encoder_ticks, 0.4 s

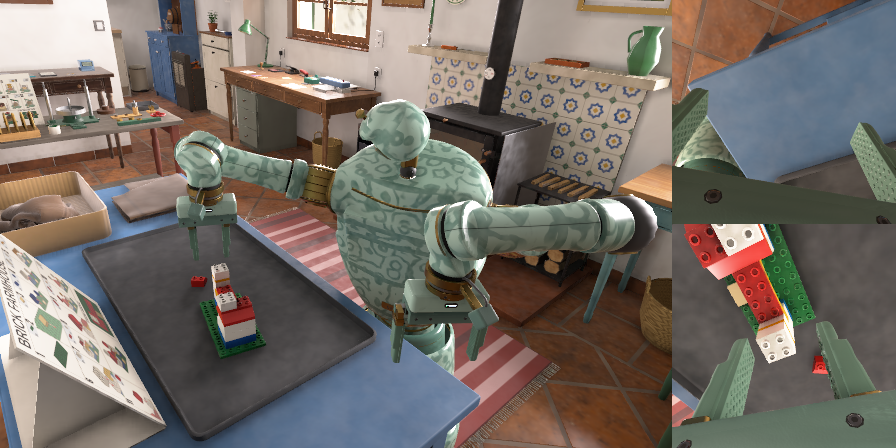R joints 137 58 -92 106 159 -134 56, 510 -297 177, 1 0 -100, 69 -72 1, 49. L joints 149 36 -112 92 -96 111 -133, 568 196 182, 1 -1 -100, 53 -85 1, 110. Torso joints 130. Base. Camera 1105 281 664, -80 -39 -46, -46 89 4
3611,2709,1002,3257,3862,521,2691,49,3738,2454,771,3090,958,3307,530,110,130,0,0,2048

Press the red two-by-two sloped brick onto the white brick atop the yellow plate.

3636,2811,975,3313,3865,503,2725,49,3738,2454,771,3090,957,3307,530,110,130,0,0,2048
